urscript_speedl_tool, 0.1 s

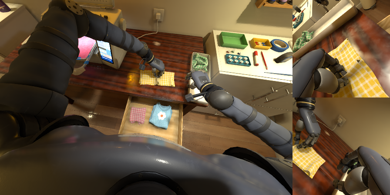R 235 475 316, -4 92 39, -10 -39 91, 22, tips 15 28 125, 21 66 125, 4 66 125, -13 66 122, -28 68 109. L 76 570 430, 1 100 0, -99 1 13, 1, tips 17 -38 125, 21 -55 125, 4 -53 125, -13 -55 121, -28 -58 110. Base. Camera 802, 0 91 42, 100 0 0

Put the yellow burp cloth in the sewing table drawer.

speedl(in_tool([0.000, 0.000, 0.000, 0.00, 0.00, 0.00]), a=5) # right
rq_move(196) # right
set_thumb([0.000, 0.000, 0.000]) # right
set_index([0.000, 0.000, 0.000]) # right
set_middle([0.000, 0.000, 0.000]) # right
set_ring([0.000, 0.000, 0.000]) # right
set_little([0.000, 0.000, 0.000]) # right
speedl(in_tool([-0.006, -0.001, -0.039, 0.00, 0.00, 0.00]), a=5) # left
rq_move(255) # left
set_thumb([0.000, 0.000, 0.000]) # left
set_index([0.000, 0.000, 0.000]) # left
set_middle([0.000, 0.000, 0.000]) # left
set_ring([0.000, 0.000, 0.000]) # left
set_little([0.000, 0.000, 0.000]) # left
set_base([0.000, 0.000, 0.00])
